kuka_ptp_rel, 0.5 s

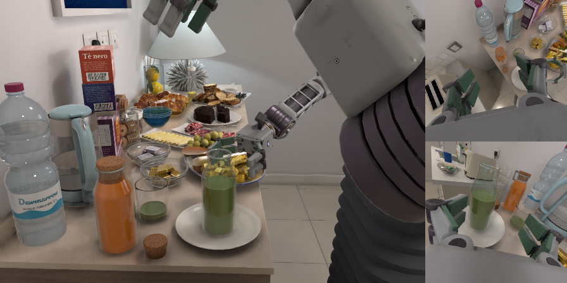R joints 23 77 -50 135 -150 5 -147, 485 -105 132, 59 78 -22, 80 -60 0, 108. L joints 96 36 -50 102 79 -107 40, 573 125 473, 53 -18 -83, -33 -94 0, 84. Torso joints 373. Camera 494 699 489, 4 -94 -35, -100 -4 0

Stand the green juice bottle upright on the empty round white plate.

R: PTP_REL {A1 19.46, A2 5.56, A3 -17.52, A4 -1.38, A5 6.06, A6 -5.20, A7 -0.81}
L: PTP_REL {A1 0.01, A2 0.01, A3 0.02, A4 0.06, A5 0.02, A6 -0.02, A7 0.05}
